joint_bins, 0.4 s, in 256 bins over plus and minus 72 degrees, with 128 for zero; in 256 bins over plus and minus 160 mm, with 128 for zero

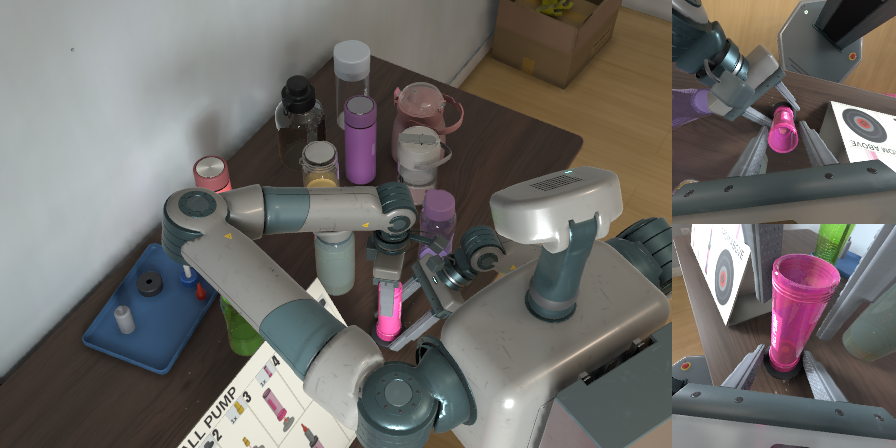R joints 17 31 -45 132 -131 71 -14, 408 12 767, 16 71 -69, 98 -22 0, 70. L joints 96 17 -103 128 -93 78 -23, 407 14 882, 1 0 -100, -73 69 0, 57. Torso joints 662. Base. Camera -386 584 2245, 56 -32 -76, -53 -85 -3

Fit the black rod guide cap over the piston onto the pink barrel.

128 128 128 127 128 127 127 120 137 137 137 127 144 129 128 113 131 128 128 128
